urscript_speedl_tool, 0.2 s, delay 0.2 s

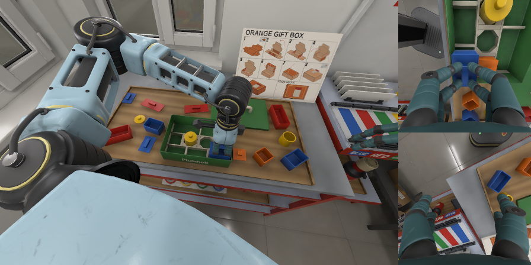R 481 344 169, 0 100 0, -84 0 54, 112, tips 19 -66 131, 19 66 131, -19 66 131, -19 -66 131. L 73 442 241, -1 100 0, 15 0 99, 7, tips 18 12 130, 19 -11 130, -19 -11 130, -19 13 130. Base. Head 33 56. Camera 552, 0 83 56, 100 0 0

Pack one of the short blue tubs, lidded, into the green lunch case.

speedl(in_tool([0.000, 0.000, 0.000, 0.00, 0.00, 0.00]), a=5) # right
rq_move(0) # right
set_thumb([0.000, 0.000, 0.000]) # right
set_index([0.000, 0.000, 0.000]) # right
set_middle([0.000, 0.000, 0.000]) # right
set_ring([0.000, 0.000, 0.000]) # right
speedl(in_tool([-0.002, 0.000, 0.044, 0.00, -0.01, 0.00]), a=5) # left
rq_move(255) # left
set_thumb([0.000, 0.000, 0.000]) # left
set_index([0.000, 0.000, 0.000]) # left
set_middle([0.000, 0.000, 0.000]) # left
set_ring([0.000, 0.000, 0.000]) # left
set_base([0.000, 0.000, 0.00])
set_head([0.00, 0.00])
